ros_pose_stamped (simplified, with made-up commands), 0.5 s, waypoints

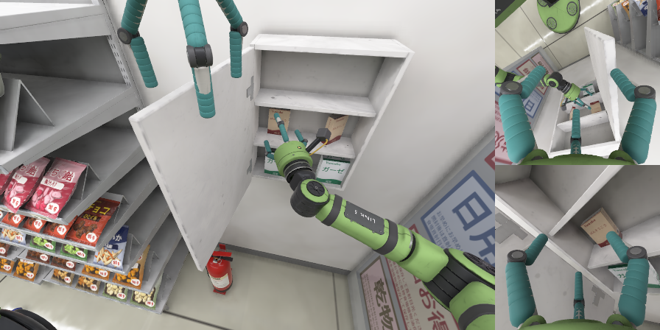R 620 30 98, 92 37 10, 38 -90 -21, 95. L 330 116 320, 0 0 -100, 0 100 0, 102. Camera 131 18 409, 72 16 -68, 21 -98 0
right_pose: {position: {x: 0.6203, y: 0.0305, z: 0.0979}, orientation: {x: -0.669, y: -0.057, z: -0.709, w: 0.214}}
right_gripper: {position: 0.0949}
left_pose: {position: {x: 0.3302, y: 0.1156, z: 0.3199}, orientation: {x: 0.000, y: 1.000, z: -0.001, w: 0.000}}
left_gripper: {position: 0.1020}

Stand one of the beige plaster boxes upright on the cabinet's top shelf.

right_pose: {position: {x: 0.6455, y: 0.0381, z: 0.0681}, orientation: {x: -0.683, y: 0.151, z: -0.687, w: 0.193}}
left_pose: {position: {x: 0.3300, y: 0.1158, z: 0.3199}, orientation: {x: 0.000, y: 1.000, z: -0.001, w: 0.000}}
